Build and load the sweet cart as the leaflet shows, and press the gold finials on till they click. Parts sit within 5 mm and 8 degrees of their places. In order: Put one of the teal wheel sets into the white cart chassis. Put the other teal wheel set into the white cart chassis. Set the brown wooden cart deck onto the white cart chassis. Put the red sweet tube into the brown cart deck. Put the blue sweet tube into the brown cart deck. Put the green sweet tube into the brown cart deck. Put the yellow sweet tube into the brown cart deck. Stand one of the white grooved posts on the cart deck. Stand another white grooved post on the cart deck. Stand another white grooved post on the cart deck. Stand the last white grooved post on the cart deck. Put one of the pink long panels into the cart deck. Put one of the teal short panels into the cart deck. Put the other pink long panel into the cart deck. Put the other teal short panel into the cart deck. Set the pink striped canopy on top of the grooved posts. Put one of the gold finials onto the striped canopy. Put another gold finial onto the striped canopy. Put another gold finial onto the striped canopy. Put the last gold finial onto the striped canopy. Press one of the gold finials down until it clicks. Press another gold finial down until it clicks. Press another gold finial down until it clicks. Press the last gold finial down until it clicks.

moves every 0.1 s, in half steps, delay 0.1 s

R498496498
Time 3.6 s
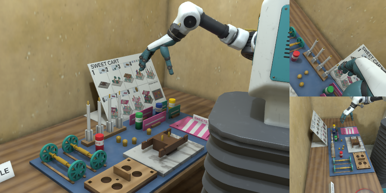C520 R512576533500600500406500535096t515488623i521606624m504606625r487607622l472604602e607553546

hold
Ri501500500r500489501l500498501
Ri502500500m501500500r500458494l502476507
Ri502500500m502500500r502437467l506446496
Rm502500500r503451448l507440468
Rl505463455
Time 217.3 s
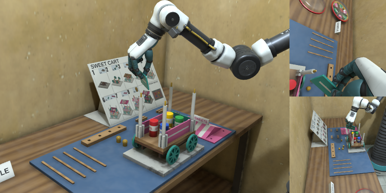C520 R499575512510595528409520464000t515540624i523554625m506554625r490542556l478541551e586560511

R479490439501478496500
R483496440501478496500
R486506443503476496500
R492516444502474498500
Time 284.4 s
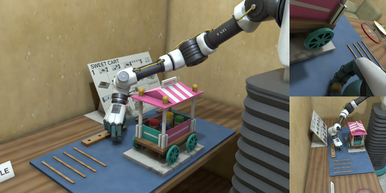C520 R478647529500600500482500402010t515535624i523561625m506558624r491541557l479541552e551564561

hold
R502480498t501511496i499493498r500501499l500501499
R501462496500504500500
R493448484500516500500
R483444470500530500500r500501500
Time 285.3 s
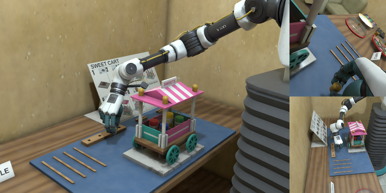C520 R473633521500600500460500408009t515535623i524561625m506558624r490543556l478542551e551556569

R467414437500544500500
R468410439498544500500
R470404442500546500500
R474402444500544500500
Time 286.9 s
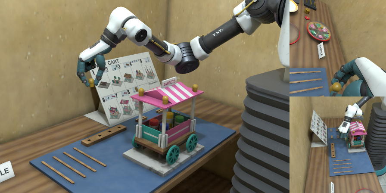C520 R459578495500600500402500479009t515535623i524561625m506558624r490543556l478542551e540566543

R502496498500500500500
B498505494
B493513483
B488522470
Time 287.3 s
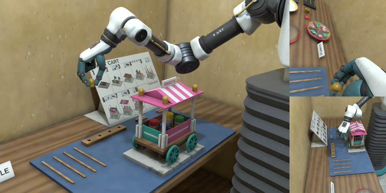C520 R459579496501600500402501480009t515535623i524561625m506558624r490543556l478542551e541566544

B484531458
B480539449
B477545441
B476549435
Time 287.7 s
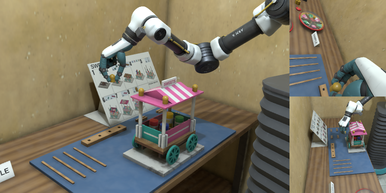C520 R478578511500600500400500493009t515535623i524561625m506558624r490543556l478542551e561566548

B476552431
B475553430
B475551432
B477548436
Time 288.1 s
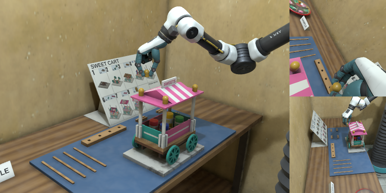C520 R508578529500600500401500512009t515535623i524561625m506558624r490543556l478542551e596566549

B479543442
B482536452
B486528463
B490519474
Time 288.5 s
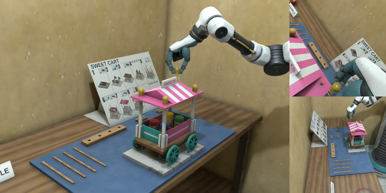C520 R535577540500600500404500528009t515535623i524561625m506558624r490543556l478542551e627566545

B495509487
hold
hold
hold
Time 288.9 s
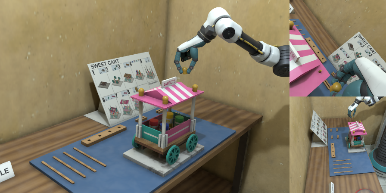C520 R540578542500600500405500531009t515535623i524561625m506558624r490543556l478542551e635566543

hold
hold
hold
hold
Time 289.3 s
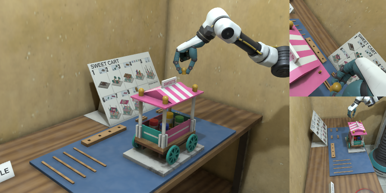C520 R540578542500600500405500531009t515535623i524561625m506558624r490543556l478542551e635566543

hold
R486504489500514500500
R472510477500528500500
R462512463500538500500
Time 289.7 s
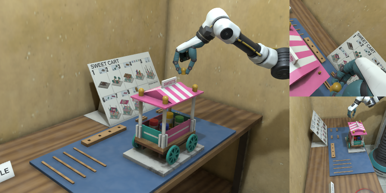C520 R539579541500600500407500536009t515535623i524561625m506558624r490543556l478542551e634567541

R460510464500540500500
R456508472500540500500
R459506482500536500500
R474502489500522500500
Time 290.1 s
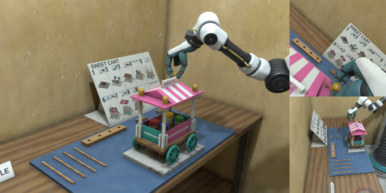C520 R530581535500600499420501560009t515535623i524561625m506558624r490543556l478542551e621573519

R491498494502510500500t500511497m499494498
R502496498502502500500
hold
Rt501512496i499492497m500494497
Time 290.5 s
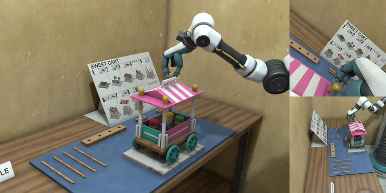C520 R528582534500600499424501565009t515535624i524561625m506558625r490543556l478542551e616573513

hold
hold
R502500498
R502506500
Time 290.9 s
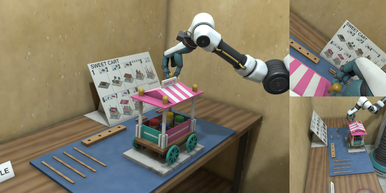C520 R528582534500600499424501565009t515535624i524560625m506557624r490543556l478542551e616573513

R504512501t501511497i499494499m500495498
R502514498t500508498i499495499m500496499
R502514498
R503514496m500496498
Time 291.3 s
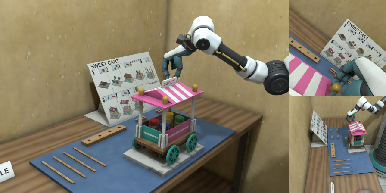C520 R528585534500600499424501565009t515534624i524560625m506558625r490543556l478542551e617573513

R505510497
R502502498
hold
Rt501510497
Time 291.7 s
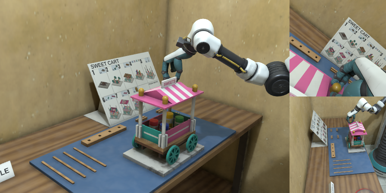C520 R528587534500600499424501565010t515534624i524560625m506557625r490543556l478542551e618574513

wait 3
Ri498494498m500495498
R504496499
hold
hold
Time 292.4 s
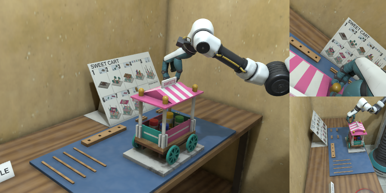C520 R528587535500600499424501565009t515534624i523560625m506557625r490543556l478542551e618574513

hold
Rt500505499i500497499m500498499
Rt499500500i501500500m500499500
Rt500498500i500502500m500502500
Rt500496500i499504500m500504500
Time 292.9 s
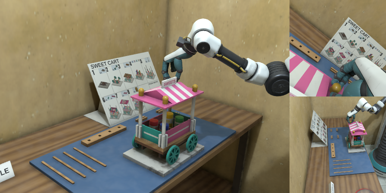C520 R528587535500600499424501565011t515533624i524561625m506558625r490543556l478542551e618574513

Rt500494500i499507500m500509500r500499502l500499501
Ri500505500m500508500r500500504l501498505
Rr500499504l500499503
Rl501498505
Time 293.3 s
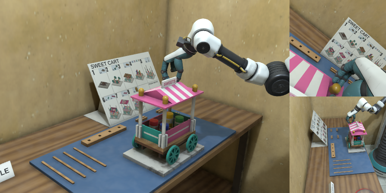C520 R528587535500600499424501565024t515528624i523567625m506566625r490543558l478541553e618574513

R503486496r500497504l500500503
R503470496r500498504l500500503
R502454498r500499505l500500502
R502444498r500500502
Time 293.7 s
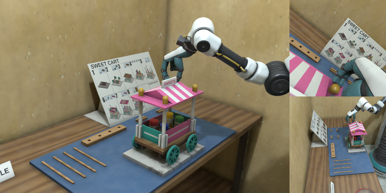C520 R528585534500600499424501565026t515527624i523567625m506568625r490540563l478540557e618574513

R502452498r500500502
R502470498l501499501
hold
hold
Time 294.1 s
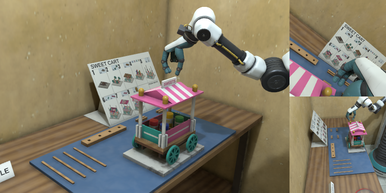C520 R528577534500600499424501565026t515526624i523567625m506568625r490540566l479539559e615571513

R502496498
Rt515506500i501511501m500505502r500500501
Rt539523492i503536498m500526505r500498514l500499504
Rt549542477i503559485m500557497r496524546l496507529
Rt535555462i502556475m498569482r493575547l486541544
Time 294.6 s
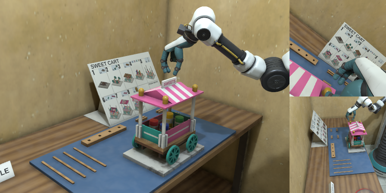C520 R528577535500600499424501565031t533534624i525583626m506577628r490538571l479538561e615571513

Rt502557456i500534479m498555473r493604511l479577522
Rt492536470i500514488m498528479l483571497
Rt488515489i500506494m499507494r500524487l496536487
Rt495501502i499484511m500490508r500500499l500511492
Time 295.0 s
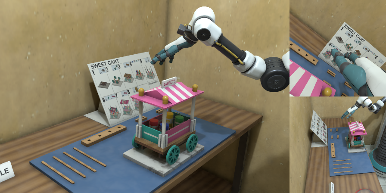C520 R528577535500600499424501565030t564599576i527638602m505650606r483638606l459608597e615571513

Rt498489512i496432515m500448524r501471516l502496503
Rt494479520i494406483m501403500r505423507l508458514
Rt482470521i496429450m501407452r507405467l516424492
Rt479475515m500447441r505435443l516432460
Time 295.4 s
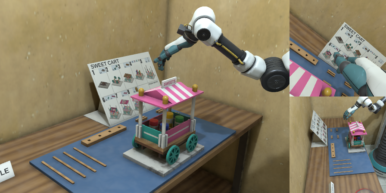C520 R528577535500600499424501565000t557591587i523569614m505592627r485601620l462604600e615571513

Rt483484508r502480451l516469454
Rt493495501i500500494m500499491l505496473
Rt498497501i500501496m500501494l501500494
R502498498500502502500t499498500r500500498l500500498
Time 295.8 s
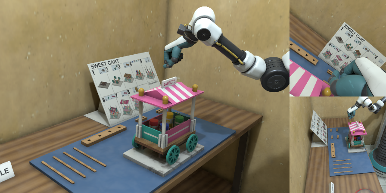C520 R528577535500600499424501565000t535567602i521541567m505539569r490537562l479537558e615571513

R498506500503514507500r500500498l500501498
R496516499504528511500l499501497
R494520499505538515500l500500498
R494518499507540516500
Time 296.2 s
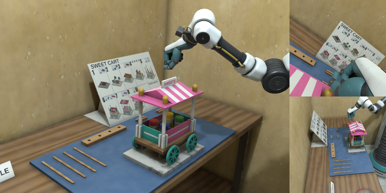C520 R527578535497600501430497572000t535565602i521542564m505540564r490537559l478538555e615572511

R494516497509540516500
R494518497511540516500
R493518495512540514500
R491518494512540514500
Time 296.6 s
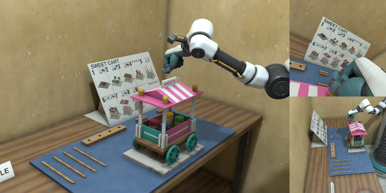C520 R525583535487599508453486587000t535565602i521542564m505540564r490537559l478537554e615575503

R490522490512540512500
R490526490512538510500
R493526493509524508500
R497522495
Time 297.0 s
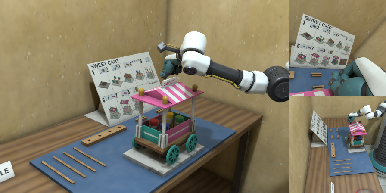C520 R523588534483596520480476595000t535565602i521542564m505540564r490537559l478537554e612574495

R502520498
R504516499
R504518499
R502526498
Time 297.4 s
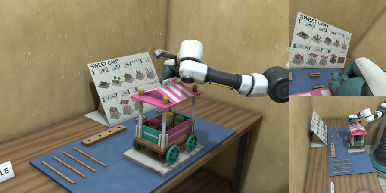C520 R522591534481596523484474595000t535565602i521542564m505540563r490537558l478537554e612574494

R502534498
R502542498r500500501
R502550498
R502556498m501499502r500500502
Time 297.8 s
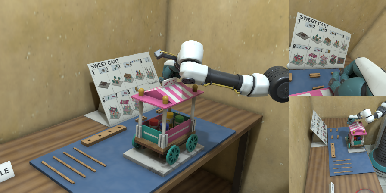C520 R522592534481595524484473595000t535565602i521542564m505541562r490538557l478537554e612574494

hold
R503556496m500499503
Rr500499503
Rm500499504r500499504
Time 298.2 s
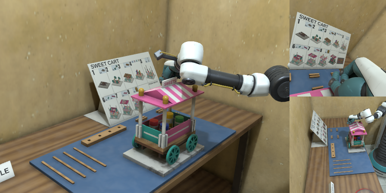C520 R522592535481595525484472595000t535565602i521542564m506541562r490538557l478537554e612573494

hold
R503550496m500498504r500499504
R503538496m499498504r500499504
R503526496m499498504r500499504
R503514496m499499504r500499504
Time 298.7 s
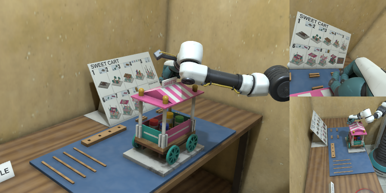C520 R522592535482595524484473595000t535565602i521542564m506540563r490538558l478537554e612573494

R503504496
R503494496
R501480494500498502500
R500462490500494502500
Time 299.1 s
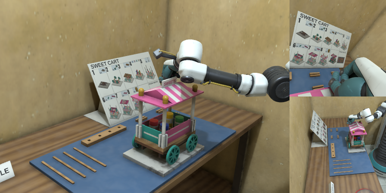C520 R522591534483596523484474595000t535565602i521542564m505539566r490537561l478537554e612573494

R490450478500488502500m501501498r500500499
R477452459500480500500r500500498
R462460440500474500500m500501498
R452470428500472500500r500501498
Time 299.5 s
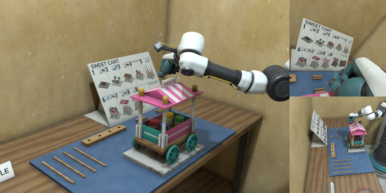C520 R519584531481596521477475594000t535565602i521542564m506540565r490537560l478537554e610572492

R445480423500470500500m500500499
R440488418500468502500
R438500417500466502500
R438514415500464502500
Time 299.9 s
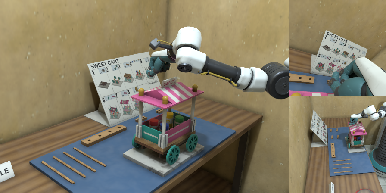C520 R508580516477596517459475587000t535565602i521542564m505540564r490538559l478537554e606567484

R445528425500468500500
R456540439500474502500
R471542460500484502500
R489536482
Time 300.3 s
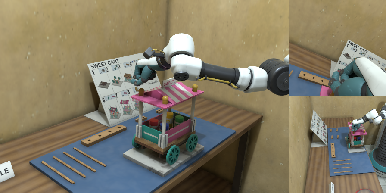C520 R497585501474596512441475577000t535565602i521542564m506540564r490538559l478537554e603562478

R499524496
R504518499
R504516499
R506522499
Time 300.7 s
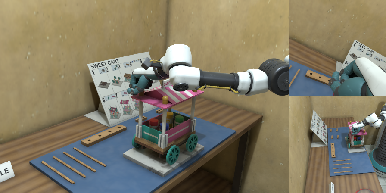C520 R495591499473596511439474575000t535565602i521542564m506540564r490538559l478537554e603563477

R506532499
R506542501498500498500
R506550501m500500502
R506558501
